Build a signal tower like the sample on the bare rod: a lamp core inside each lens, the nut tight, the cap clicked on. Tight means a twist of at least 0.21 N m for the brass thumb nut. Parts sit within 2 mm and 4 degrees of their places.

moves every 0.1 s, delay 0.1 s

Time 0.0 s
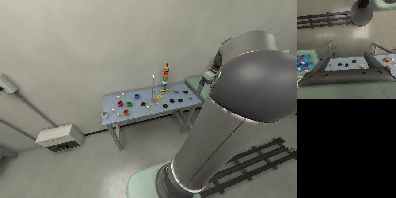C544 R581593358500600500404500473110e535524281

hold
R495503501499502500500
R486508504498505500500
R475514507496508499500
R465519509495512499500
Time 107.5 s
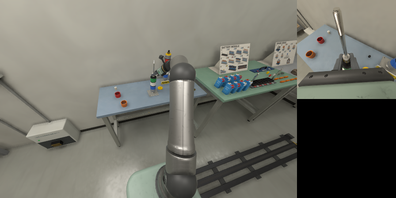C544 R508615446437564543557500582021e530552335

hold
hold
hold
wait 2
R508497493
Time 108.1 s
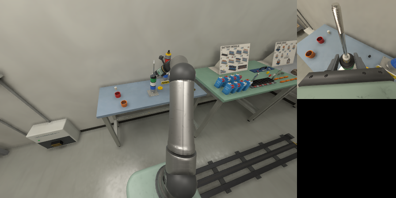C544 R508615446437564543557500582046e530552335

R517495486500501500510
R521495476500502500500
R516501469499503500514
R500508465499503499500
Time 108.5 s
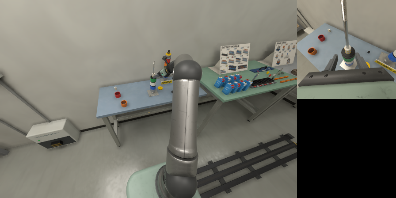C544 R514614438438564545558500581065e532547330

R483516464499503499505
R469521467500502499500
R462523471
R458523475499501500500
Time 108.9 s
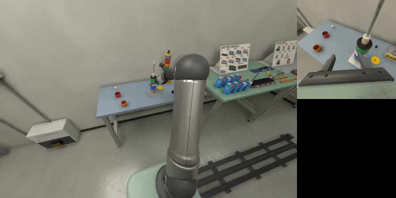C544 R506621424440565547562499579070e529539319

R456523477499500500503
R455523479
R454523481500499500500
R453523482500498500500
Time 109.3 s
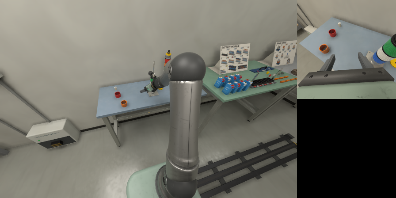C544 R486631414440565547562500579073e524537316

R453524484500498500500
R453524484500498501500
R453524484500498501500
R454523486501498500500e479510511
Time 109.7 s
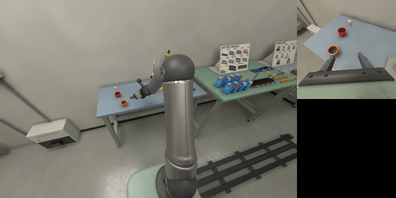C544 R466642407439565545559500580073e519539319

R457522487501498500500
R466517490
R477512493500499501500
R488506496
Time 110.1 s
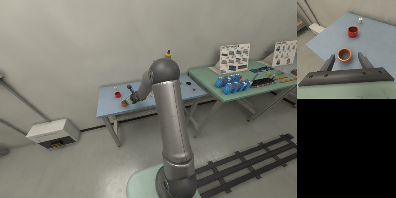C544 R449651402438564544557500582073e510543323

hold
hold
R498505502
R496512504
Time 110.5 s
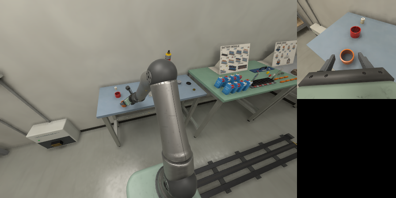C544 R447652401437564544557500582073e509544324

R493518506
R492519506
R492518505
R495513504
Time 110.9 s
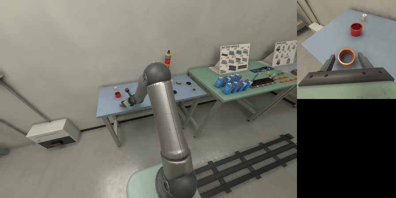C544 R444659403437564543557500582073e506549329

R497506502
hold
R500500500
hold
R500500500500500500473
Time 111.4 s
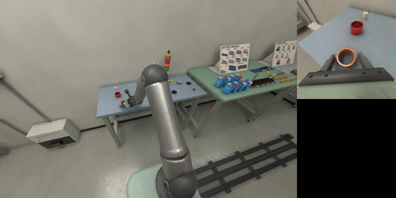C544 R443662404437564544557500582073e504551331

hold
hold
hold
R500498500500500500490
R502490501500500500490
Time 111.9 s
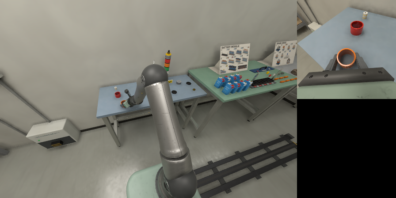C544 R443662404437564544557500582053e504552331

R504480502500500500490
R507471504
R510465507
R513464509
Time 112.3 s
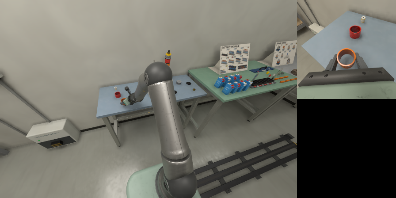C544 R444654405437564544557500582052e508547328

R515464510
R516465511
R517465511500501500500
R518466512
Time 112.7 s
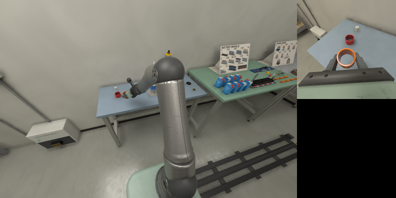C544 R451638410437564544557500582052e514541321

R518466512
R519466513
R520465514500501500500
R520466514
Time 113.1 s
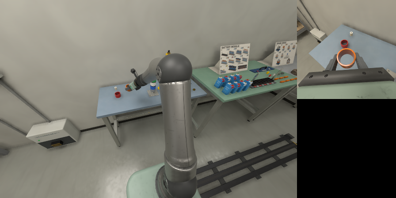C544 R459623415437564544558500582052e516537315

R520465514
R522465515
R523466515500501500500
R523466516
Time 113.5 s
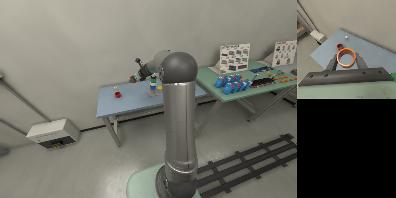C544 R468608421438564545558500581052e518535313

R523465516500501500500
R525465517
R525465517501501500500
R526466518
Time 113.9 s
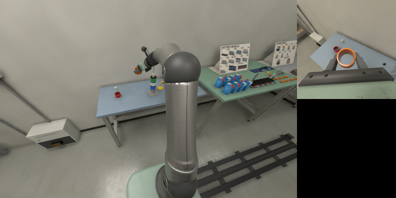C544 R479592428438564546560500580052e520535313

R527467519500501500500
R530468520
R532471521500502501500
R536479522
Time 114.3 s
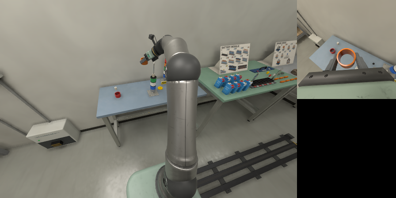C544 R491577436439564546561500580052e523538319

R536488522500502500500
R529499518500502500500
R520505512501502500500
R510505506
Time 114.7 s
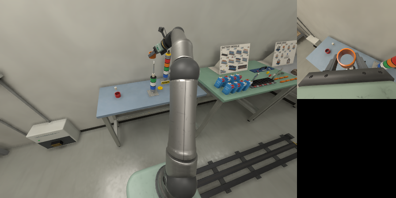C544 R505572445440564548563500578052e528545328

hold
hold
hold
R500507500
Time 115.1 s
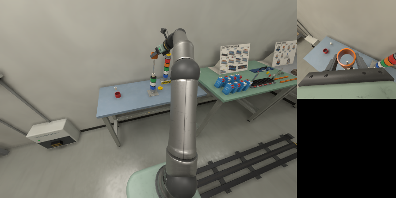C544 R508573446441564549564500577052e529546329

R500513500
R500514500
R500512500
R500519500
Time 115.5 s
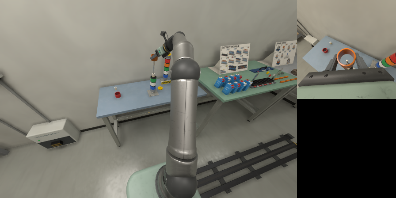C544 R508577446441564549564500577052e529546328

R500528500
R500538500
R500545500
R500550500
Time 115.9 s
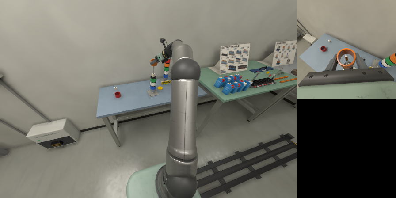C544 R508589447441564549564500577052e529546329

R500548500
R501539500
R500529500
R500520500
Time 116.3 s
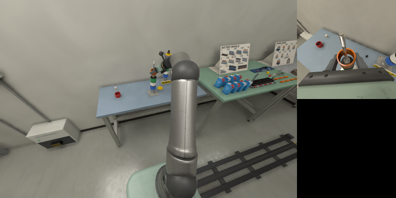C544 R508609447441564549564500577052e530548331

R500511500
R500504499
hold
hold
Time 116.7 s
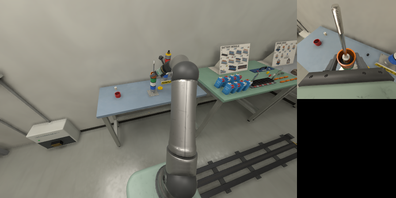C544 R508615447441564549564500577052e531549333

hold
R500501500500500500522
hold
hold
hold
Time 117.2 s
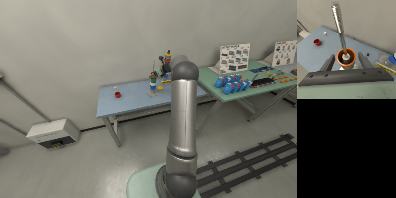C544 R508615446441564549564500577074e531549333

R504499497
R511498491
R520502486500499500500
R529512483499498500500
R535522485499498500500
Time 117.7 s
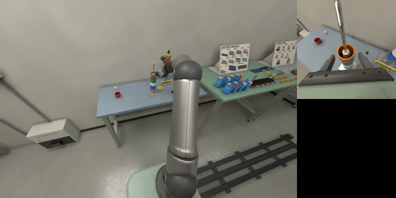C544 R513615443441564549564500577074e533547330

R538527490
R539530496500499499500
R540530501e517518515
R540529504
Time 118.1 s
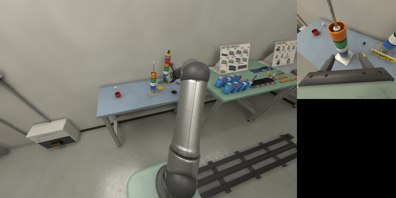C544 R529626438440565547562500579074e541550332

R540529506
R542527507500501501500
R542527507
R541526507500501500500
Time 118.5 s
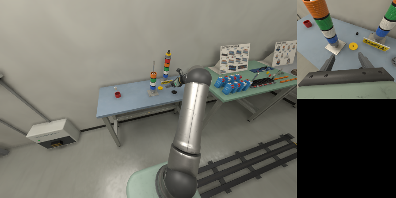C544 R547639441440564547562500578074e550560339

R539524507500502500500
R533520506
R525515504
R515509502
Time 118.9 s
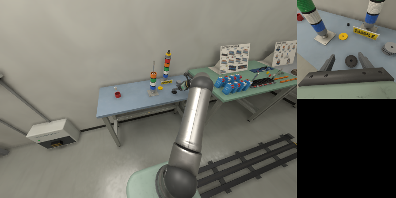C544 R563649443441564548563500577074e559572343

hold
hold
hold
hold
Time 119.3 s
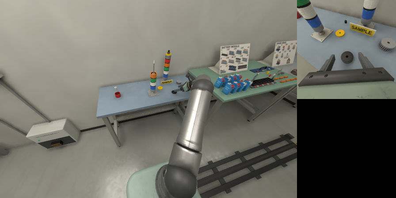C544 R567651444441564548563500577074e562575344

R498506502
R495513504
R493520506
R492522507
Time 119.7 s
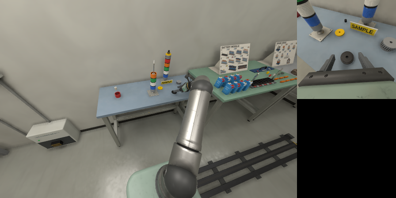C544 R566655445441564548563500577074e562577345

R493520506
R494514504
R497507503
hold
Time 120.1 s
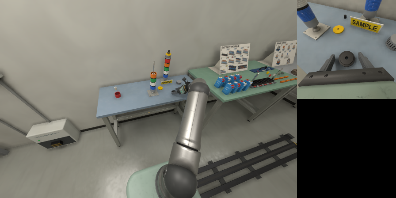C544 R563663447441564548563500577074e561582348

hold
hold
R500500500500500500471
hold
hold
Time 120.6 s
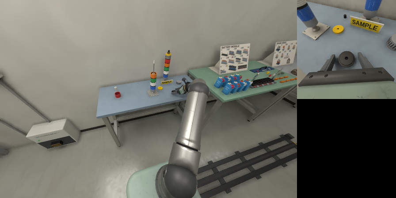C544 R563663448441564549563500577056e561583348

hold
R500494500500500500490
R500484500500500500490
R498474499
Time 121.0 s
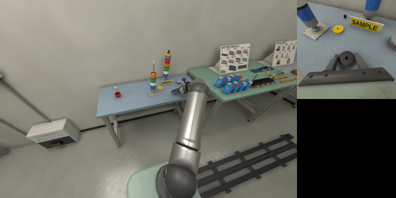C544 R563662448441564548564500577052e561582348

R496466499
R494462499501500500500
R492461498
R490461498500500501500
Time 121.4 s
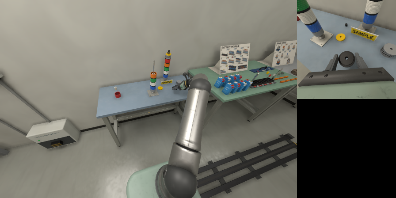C544 R561648447441564549564500577052e559574345

R489461499
R487463499500499501500
R485462498501499501500
R485462497
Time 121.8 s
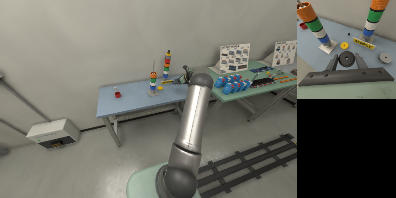C544 R556631447440563549563500577052e555565341

R484462497501500501500
R482462498
R481461498
R480461498501499501500
